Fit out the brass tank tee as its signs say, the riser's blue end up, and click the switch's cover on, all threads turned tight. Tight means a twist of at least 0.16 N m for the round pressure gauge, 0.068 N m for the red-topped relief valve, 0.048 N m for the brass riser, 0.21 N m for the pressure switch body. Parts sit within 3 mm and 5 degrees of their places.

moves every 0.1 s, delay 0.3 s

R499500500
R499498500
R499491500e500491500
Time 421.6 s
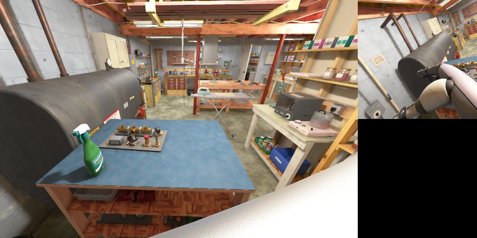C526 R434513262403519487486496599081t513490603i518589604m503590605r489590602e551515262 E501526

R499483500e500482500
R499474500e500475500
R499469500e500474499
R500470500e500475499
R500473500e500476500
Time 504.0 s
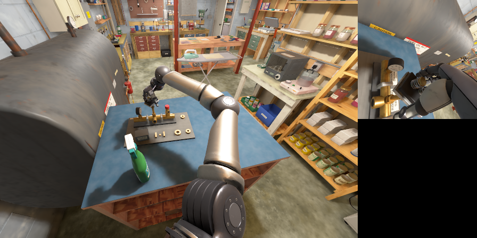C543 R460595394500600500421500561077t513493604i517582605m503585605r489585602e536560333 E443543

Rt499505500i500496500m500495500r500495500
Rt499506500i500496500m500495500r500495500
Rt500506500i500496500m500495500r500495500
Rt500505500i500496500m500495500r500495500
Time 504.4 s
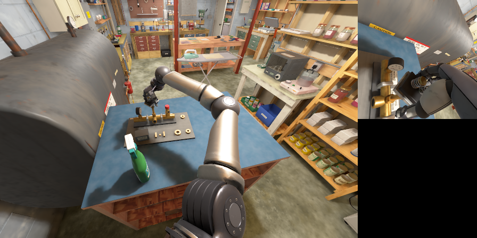C543 R460595394500600500421500561065t513500604i517576606m503580605r489579602e536560333 E443543

Rt500505500i500496500m500495500r500495500
Rt500505500i500496500m500495500r500495500
Rt500505500i500495500m500495500r500495500
Rt500505500m500495500r500495500
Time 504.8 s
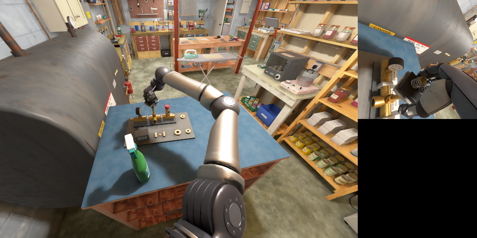C543 R460595394500600500421500561052t512507604i517571605m503573605r489572602e536560333 E443543

Rt500504500i500501500m500495500r500499500
Rt500501500i500499500m500499500
R501499498500501500500t501511499i500493499m500497499r500498500
R501499499500502500500t502522496i500486498m500494498r500497500
R501499499500506500500t502528493i500483497m500491498r500495500
R500499499500512500500
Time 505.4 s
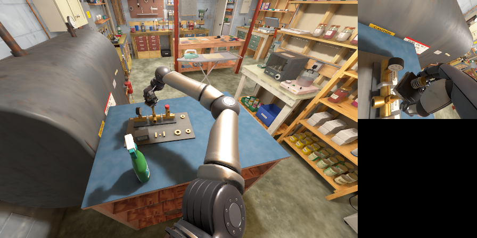C543 R460595394500600500421500561045t512511604i517568605m503569606r489569602e536560333 E443543

R500499499500520500500t502529493i500482497m500490498
R500499499500525500500
R500499500500528500500r501495499
R500499500500529500500
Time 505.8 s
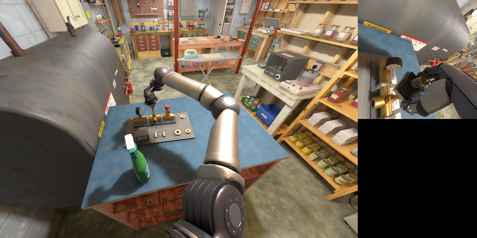C543 R460595394500600500429500571042t513513604i518567605m503568605r489568602e536560333 E443543

R500499499500529500500
R501499499500529501500
R501499500501529500500
R501499500501528500500e483491502
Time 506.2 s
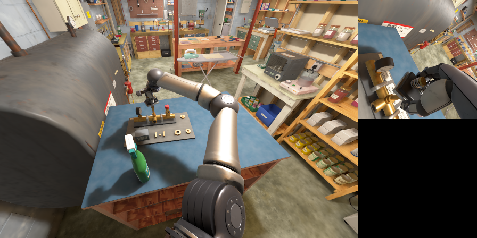C543 R460595394500600499458501591042t512513605i518567605m503568605r490568602e534558333 E443543

R501499500500525500500
R501499499500521500500t505529492i499484497
R502499499500513500500
R503499499500507500500t511530492i498486497r499494500
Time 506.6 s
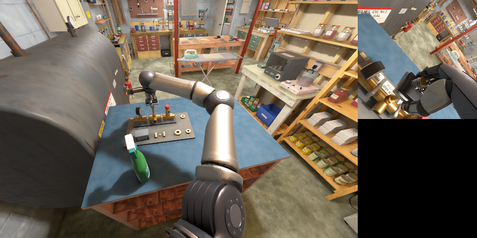C543 R459594394500600500491500600042t509512604i519566605m504568605r490570602e529554334 E443543

hold
Rt514530492r498494500
hold
Rt512523496i499490499m499492499r499495500
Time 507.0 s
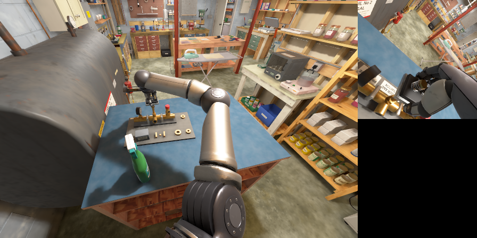C543 R459594394500600500501500600042t506512604i519565605m504568605r490572602e527553334 E443543

Rt504508500i499497500m500497500r500498500
R503498499500501500500t500499500i500501500m500501500r500501500
R503490499t500498500i500502500m500502500r500502500
R503480498500502501500t500497500i500503500m500503500r500503500
R502465496500501503500t500497500i500504500m500504500r500504500
R500457492500500506500t503489500i500511500m499511500r499511500
R499463480500497511500t505489500i499511500r499510500
R498476467499495517500t505493500m499505499r499505500
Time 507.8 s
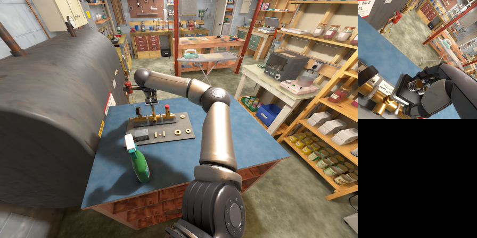C543 R460590394499600500502500600049t506509604i519568606m505572606r491575602e527551334 E443543

R497490458499494520500t504498500r499498500
R495500455499494522500r500496500
R495513458499494522500
R497526463498494522500
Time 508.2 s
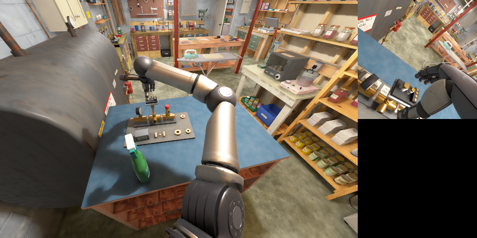C543 R458579387484599500498500600069t511499604i518579606m504581605r490584603e536554332 E443543

R499536472497494522500
R500543479497494522500e530546483
R500546485496494522500e528544479
R501548490496494522500
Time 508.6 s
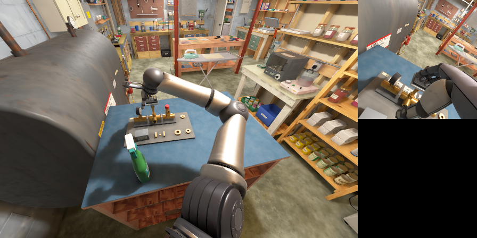C543 R455584373458591497491499600069t512499604i518580606m504580605r490581602e548570329 E443543

R502548493496494522500
R502548495496495521500
R502544497496495519500
R502536499497496516500
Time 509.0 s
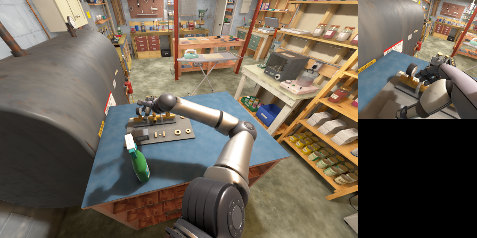C543 R454601367436576489483500599069t512499604i518580606m504580605r490581602e557585321 E443543

R502522500498498510500
R501510500499499505500
hold
hold
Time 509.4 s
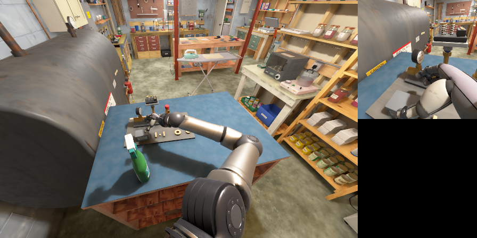C543 R454615366421559482478500597069t512499604i518580606m504580605r490581602e561592315 E443543

R501499499
R500500499
R497505498
R493512497
R489519496500499500500
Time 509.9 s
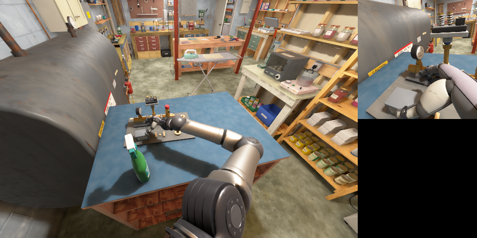C543 R454617366420557481477500597069t512499604i518580606m504580605r490581602e561592315 E443543

R486523496
R487521496
R490516496
R495509498
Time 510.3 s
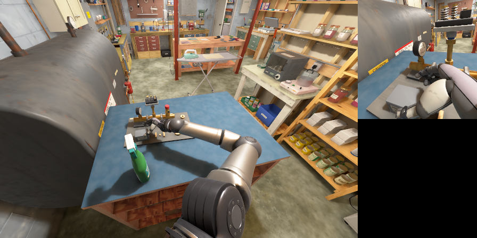C543 R451622366420557481477500597069t512499604i518580606m504580605r490581602e558593318 E443543

hold
hold
R501500499
hold
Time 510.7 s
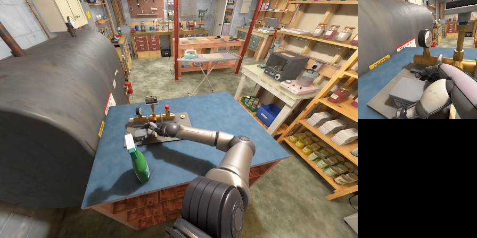C543 R448627365420557480476500597069t512499604i518580606m504580605r490581602e556594319 E443543

Rt500505500i500497499m500495500r500497500
Ri500496499m500494500r500496500
R501499499499501500500t500505500i500496500r499496500
Rt500505500i500493500m500495500r499496500
Rt500505500i500493500m500495500r500496500
Rt500505500m500495500r500496500
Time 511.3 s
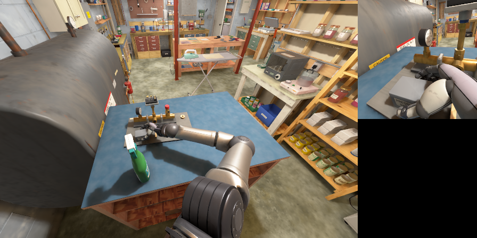C543 R448627365420557480476500597061t512503604i518576605m504576605r490577602e556595318 E443543

Rt500505500i500494500m500495500r500496500
Rt500505500m500495500r500495500
Rt500505500i500498500m500495500r500495500
Rt501500500m500501500r500494500
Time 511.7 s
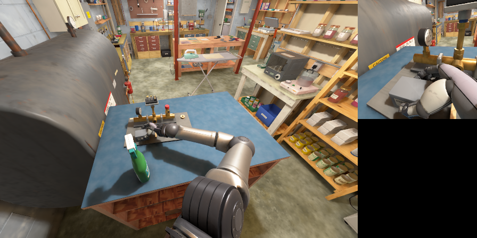C543 R448627365420557481477501597049t512508604i518569605m504570605r489573602e556595318 E443543

Rt501516498i500491499m500497499r500494500
Rt503533492i499482497m500492498r500494499
Rt504544484i499476494m500487497r500494499
Rr501493499
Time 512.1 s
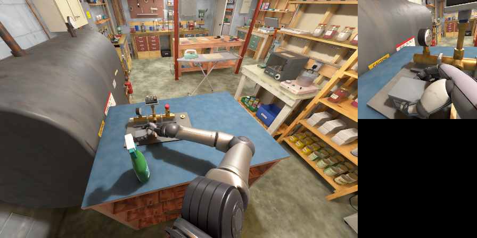C543 R448627365420557481477501597046t513509604i518567605m504568605r489567603e556595318 E443543

R501498500t503543483i500474493m500486497
R501491499i500473493
R501480499501499500500
R501465500
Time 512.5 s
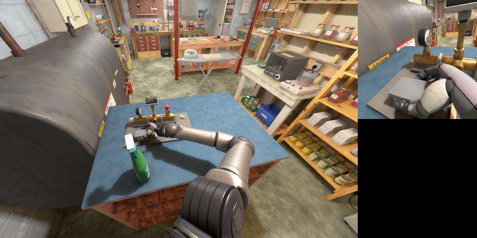C543 R448627365420557481477501597041t514512605i517566605m503566605r489566602e556595318 E443543

R501452501
R501442501
R502438503
R504437505
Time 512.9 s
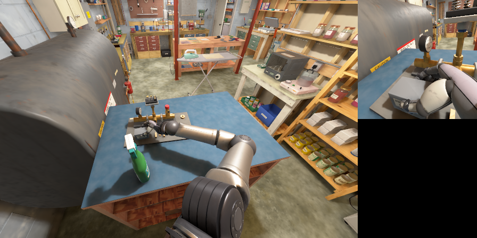C543 R448619365420557481476500597041t514512605i517566605m503566605r490566602e557591319 E443543

R505437508
R507439513
R510441519t501542483
R514450529
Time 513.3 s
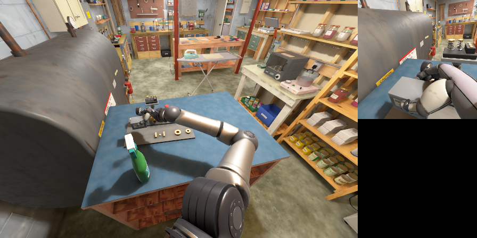C543 R448597367420557480476500597041t514512605i517566605m503566605r490566602e556587321 E443543

R518460539
R522475548
R523487551
R521498544
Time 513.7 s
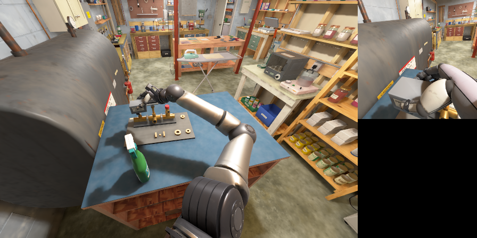C543 R452577375420557480476501597041t512512605i517566605m503566605r490566603e553580325 E443543

R516503533
R509503518
R504501507
R502500501
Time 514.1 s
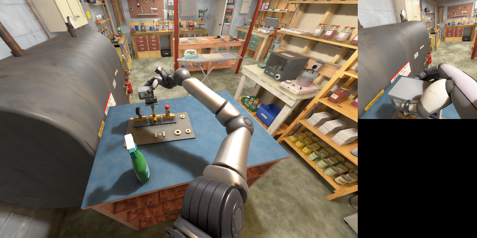C543 R460573391420557480476501597041t512512604i517565605m503566605r490566603e551575327 E443543

hold
hold
hold
hold
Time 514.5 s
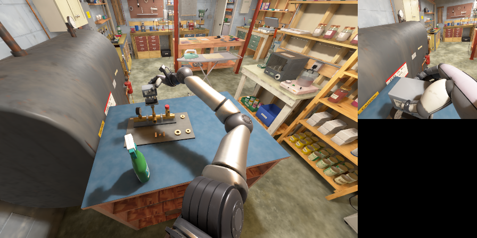C543 R461574395420557480476500597041t512512604i517565605m503566605r490566603e550574328 E443543

R500500498
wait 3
R501507499
R502514500500500501500
R502521500499501501500
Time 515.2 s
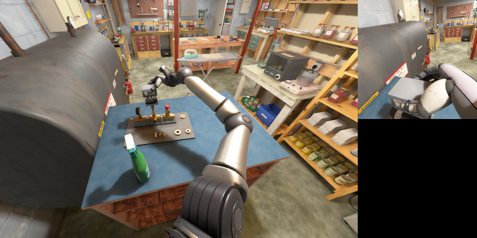C543 R461574395420557480476500597041t512512604i517565605m503566605r490566603e550574328 E443543

R502521500499501502500
R501518499
R501514498
R501511499
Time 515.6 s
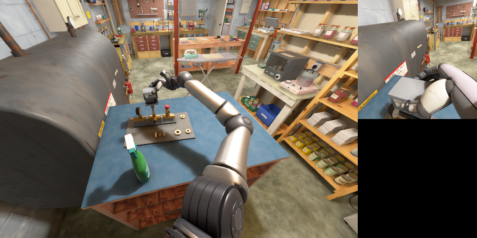C543 R461581395419556480477501597041t512512604i517565605m503566605r490566603e551577327 E443543

R501509499
R501506499
hold
hold
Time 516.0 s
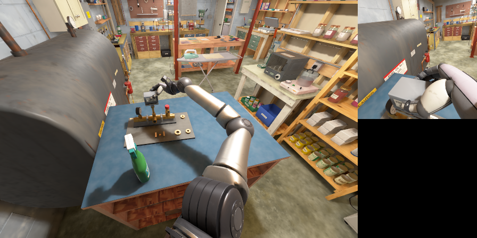C543 R461585395419555480477501597041t512512604i517565605m503566605r490566603e552578326 E443543

R501502499
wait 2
R501506499500502499500
R501511498500503499500
R501515498499503499500
R501519499
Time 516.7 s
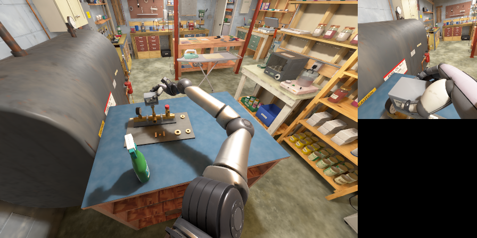C543 R461586395419555481477500597041t512512604i518565605m503566605r490566603e552579326 E443543

R500522499t504542483i499474492r500493499
R500525499
R500525499
R500523500497501497500
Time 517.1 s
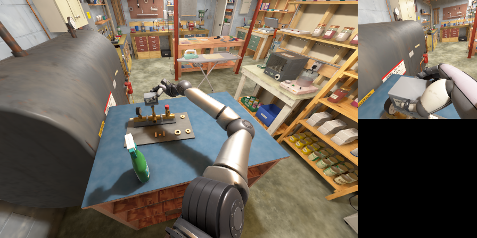C543 R461587396418554484480499598041t514513604i519566606m504567605r490567603e552580326 E443543

R499515500496504497500t501541483r499494499
R499508500496507497500
R499503499496510497500
R500500499497510498500
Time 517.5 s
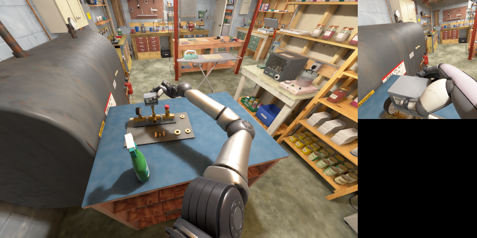C542 R461587396417554485480497598041t517514604i520568605m505568605r491568602e553580327 E443543

R500500500
R501501501499502499500
R501502501499497499500i498473493r499494499
R501503501499494499500
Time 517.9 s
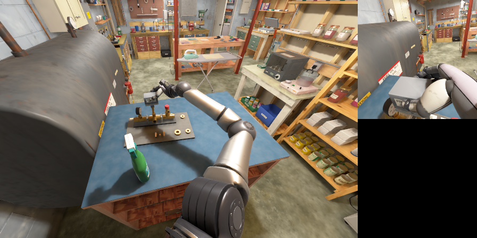C543 R461586395417555491489500599041t512514604i519567605m504569606r491570603e554580325 E443543

R501502501
hold
Rt507541484r500493499
hold
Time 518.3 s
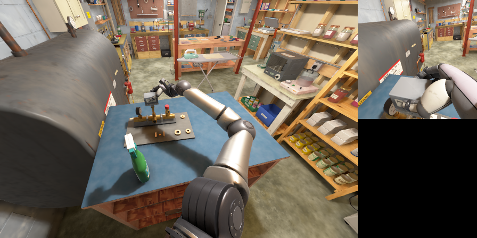C543 R461586395418555485483501599041t512514604i519568605m504569606r490570602e553579326 E443543

hold
R501499500500500500500
R501497500
hold
hold
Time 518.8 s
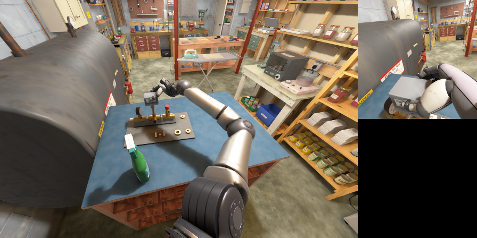C543 R461586395418555485482501598041t513513604i519567605m504568606r490569602e553579326 E443543

Rt505533490i499480496m500489497r500496500
R501498499500502500500t502512498i500493499m500496499r500499500
Rt500499500i500501500m500501500r500501500
Rt501498500i500502500m500502500r500502500
Rt501498500i500503500m500503500r500504500
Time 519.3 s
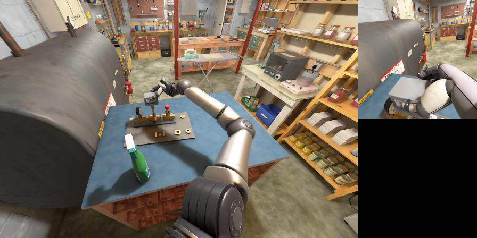C543 R461586395418556485482501598042t512513604i518567605m503568606r490569602e553579325 E443543

R502499499t501497500i500504500m500504500r500505500
R505497500t501488500i500511500m500511500r500511500
R510494501t501483500i500515500m500518500r500517500
R518487502t500483498i499513499m500516499
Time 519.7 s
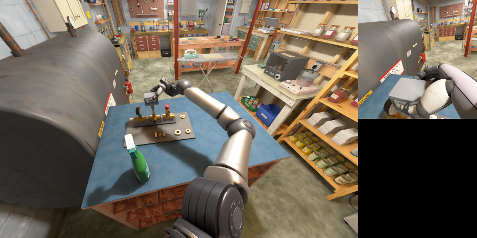C543 R461585395418556486483501599048t512509604i518570606m503570606r489572602e553579325 E443543

R524481503t500490498i499509498m500509499
R530472505t500496499
R532464505
R531460505
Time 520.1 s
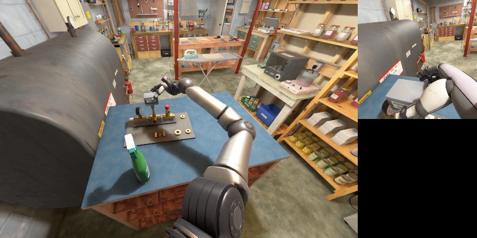C543 R466583396418556486484501599081t513492604i518586605m503588605r489589603e554581324 E443543

R528460504
R522466503
R517474502
R510485501
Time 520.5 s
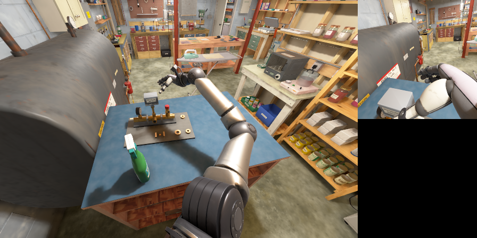C543 R476570398418556486484501599081t513489603i517589604m503590605r489589602e554580325 E443543

R505493500
hold
hold
hold
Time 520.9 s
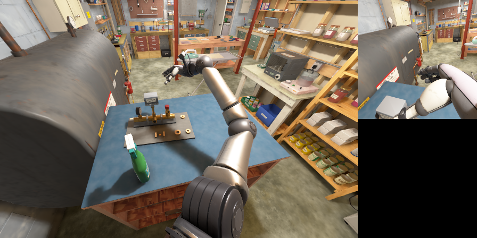C543 R482562399418556486484501599081t513489603i517589604m503590605r489589602e553578325 E443543

hold
hold
hold
hold
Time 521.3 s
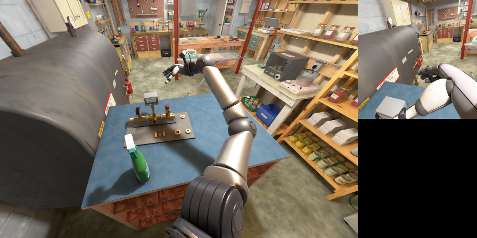C543 R482562399418556486484501599081t513489603i517589604m503590605r489589602e553577325 E443543

hold
hold
hold
hold
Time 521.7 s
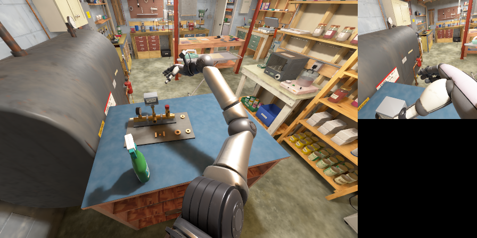C543 R482562399418556486484501599081t513489603i517589604m503590605r489589602e553577325 E443543

done
